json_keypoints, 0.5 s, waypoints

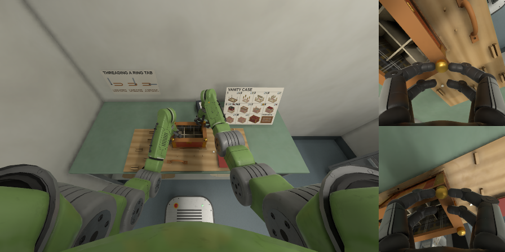R 614 -100 135, -6 2 -100, -37 -93 0, 20, tips 19 -18 130, 18 18 130, -18 17 130, -18 -17 130. L 504 125 134, 4 5 -100, -81 58 0, 20, tips 19 18 130, 18 -19 131, -18 -17 131, -18 17 131. Base. Head 0 56. Camera 106 0 875, 56 0 -83, 0 -100 0
{"right": {"points": [621.4, -102.5, 254.7, 621.1, -80.8, 134.9, 606.4, -118.3, 135.0], "thumb": [18.5, -18.0, 130.4], "index": [18.4, 18.3, 130.4], "middle": [-18.4, 17.1, 130.2], "ring": [-18.4, -17.4, 130.2]}, "left": {"points": [498.8, 119.0, 253.3, 487.6, 137.1, 133.5, 520.3, 113.5, 133.7], "thumb": [18.7, 17.7, 130.5], "index": [18.4, -18.6, 130.9], "middle": [-18.4, -17.3, 130.5], "ring": [-18.4, 17.4, 130.6]}, "base": [0.0, 0.0, 0.000], "head": [0.001, 0.978]}

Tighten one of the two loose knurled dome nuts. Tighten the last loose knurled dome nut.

{"right": {"points": [627.0, -97.4, 253.6, 633.6, -85.2, 133.8, 612.8, -94.9, 133.9], "thumb": [18.5, -13.8, 127.2], "index": [18.4, 8.0, 125.7], "middle": [-18.4, 8.3, 126.1], "ring": [-18.4, -8.1, 126.1]}, "left": {"points": [503.2, 112.4, 251.8, 509.2, 124.5, 132.0, 512.9, 102.0, 132.1], "thumb": [18.7, 13.3, 127.6], "index": [18.4, -8.1, 125.6], "middle": [-18.4, -6.6, 125.6], "ring": [-18.4, 7.9, 125.6]}, "base": [-0.1, -0.1, 0.000], "head": [0.003, 0.978]}
